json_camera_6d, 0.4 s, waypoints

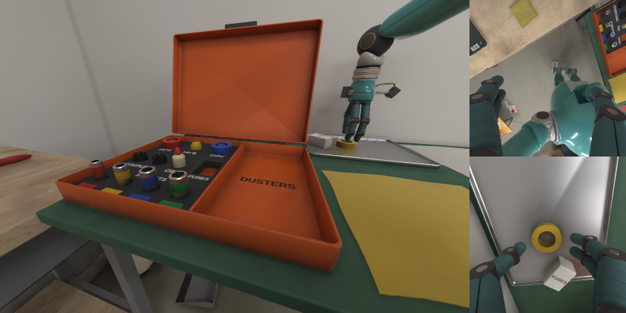R 360 -76 492, 1 92 39, -35 37 -86, 67, tips 0 -43 146, 12 42 147, -12 42 147. L -295 -211 -218, 0 92 39, 73 -26 63, 126, tips 0 75 145, 12 -74 147, -12 -74 147. Base. Head -43 23. Camera 1074, 0 -92 -39
{"right": {"position": [0.360, -0.076, 0.492], "rotation": [0.935, 0.135, -0.328, -0.355, 0.369, -0.859], "gripper": 0.067, "thumb": [0.000, -0.043, 0.146], "index": [0.012, 0.042, 0.147], "middle": [-0.012, 0.042, 0.147]}, "left": {"position": [-0.295, -0.211, -0.218], "rotation": [-0.682, -0.284, 0.674, 0.732, -0.265, 0.628], "gripper": 0.126, "thumb": [0.000, 0.075, 0.145], "index": [0.012, -0.074, 0.147], "middle": [-0.012, -0.074, 0.147]}, "base": [0.000, 0.000, 0.000], "head": [-0.750, 0.400]}

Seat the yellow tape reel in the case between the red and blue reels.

{"right": {"position": [0.361, -0.054, 0.504], "rotation": [0.935, 0.135, -0.329, -0.356, 0.372, -0.857], "gripper": 0.067, "thumb": [0.000, -0.043, 0.146], "index": [0.012, 0.042, 0.147], "middle": [-0.012, 0.042, 0.147]}, "left": {"position": [-0.295, -0.210, -0.218], "rotation": [-0.682, -0.284, 0.674, 0.732, -0.264, 0.628], "gripper": 0.126, "thumb": [0.000, 0.075, 0.145], "index": [0.012, -0.074, 0.147], "middle": [-0.012, -0.074, 0.147]}, "base": [0.000, 0.000, 0.000], "head": [-0.749, 0.400]}
